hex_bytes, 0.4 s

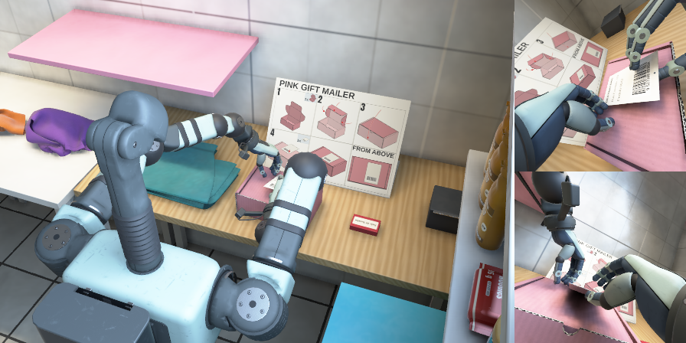R 34 990 1082, -2 54 84, 48 -73 49, 20, tips 12 21 104, 18 54 105, 3 54 105, -11 54 102. L 9 1018 1171, 3 99 -15, -94 -2 -35, 17, tips 13 -25 105, 17 -54 105, 4 -54 105, -11 -55 103. Base. Camera 1920, -2 65 76, 100 3 0

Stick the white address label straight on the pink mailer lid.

7FB7FC7E9800800800C338008008008008008008008008008008008008058017FC800800800CA0800800800800800800800800800800800800800800800
